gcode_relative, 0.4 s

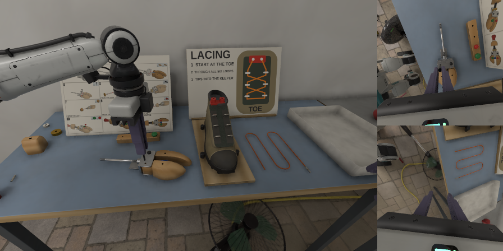R 387 -352 144, 32 -11 -94, 91 -22 34, 48. L 490 161 106, 0 0 -100, 100 2 0, 11. Base. Head 4 36. Camera 158 7 425, 81 6 -58, 8 -100 0

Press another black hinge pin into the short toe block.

T2 G91 G1 X-0.1 Y-0.1 Z-12.0 A0.0 B0.0 C0.0 S0.0
